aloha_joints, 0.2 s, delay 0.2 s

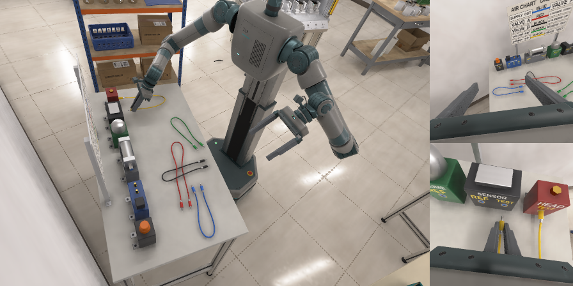R joints 15 44 -34 112 -160 83 62, 573 -377 54, 44 -18 -88, -37 -93 0, 13. L joints 3 57 28 144 -109 85 12, 495 384 427, 76 -27 -60, -40 -91 -11, 128. Torso joints 899. Base. Camera 1140 617 1153, -53 -36 -76, -70 69 16
[0.056, 0.993, 0.489, 2.513, -1.910, 1.484, 0.211, 1.00, 0.270, 0.776, -0.590, 1.960, -2.789, 1.447, 1.074, 0.10, 0.899, 0.000, 0.000, 0.000]

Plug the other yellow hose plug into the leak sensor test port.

[0.057, 0.993, 0.488, 2.512, -1.911, 1.484, 0.211, 1.00, 0.305, 0.767, -0.588, 1.902, -2.768, 1.427, 1.042, 0.05, 0.899, 0.000, 0.000, 0.000]
